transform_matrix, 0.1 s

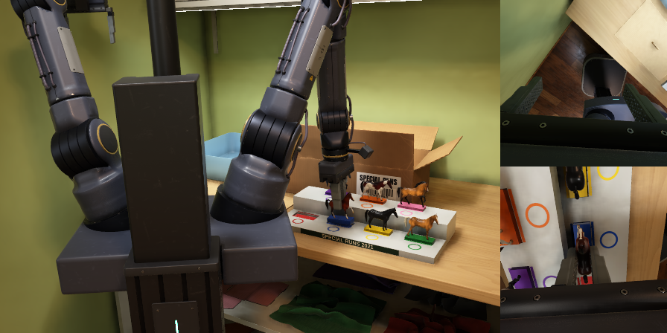R 214 -386 73, -5 -7 -100, -80 59 -1, 17. L 457 264 504, 0 0 -100, 0 -100 0, 110. Base. Camera -997 -123 565, 95 -3 -30, -4 -100 -4
right matrix: -0.593 -0.804 -0.046 0.214 -0.801 0.595 -0.075 -0.386 0.088 -0.007 -0.996 0.073; gripper: 0.017
left matrix: 1.000 0.000 -0.001 0.457 0.000 -1.000 0.000 0.264 -0.001 0.000 -1.000 0.504; gripper: 0.110
base: 0.000 0.000 0.000

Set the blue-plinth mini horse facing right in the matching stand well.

right matrix: -0.593 -0.804 -0.039 0.214 -0.802 0.595 -0.059 -0.385 0.071 -0.004 -0.997 0.069; gripper: 0.012
